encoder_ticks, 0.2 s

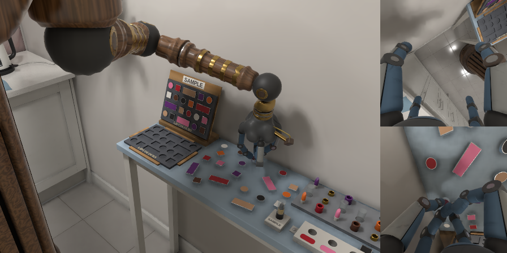R joints -26 76 108 115 121 84 -26, 560 -474 47, 18 7 -98, -37 93 -1, 7, tips 0 -9 178, 34 0 132, 0 18 179, 17 0 149. L joints 54 99 -87 110 -80 90 -34, 642 257 329, 0 0 -100, 0 -100 0, 195, tips 0 110 179, 110 0 179, 0 -110 179, -110 0 179. Torso joints 416. Base. Camera -353 -693 709, 76 39 -52, 46 -89 0
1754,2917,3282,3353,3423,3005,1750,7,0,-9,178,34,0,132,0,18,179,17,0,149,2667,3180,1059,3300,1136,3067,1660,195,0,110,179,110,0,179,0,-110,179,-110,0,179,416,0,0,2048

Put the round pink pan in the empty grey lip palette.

1700,2934,3298,3395,3426,2992,1777,0,0,-3,175,35,0,132,0,10,175,17,0,149,2667,3180,1059,3300,1136,3067,1659,195,0,110,179,110,0,179,0,-110,179,-110,0,179,416,0,0,2048
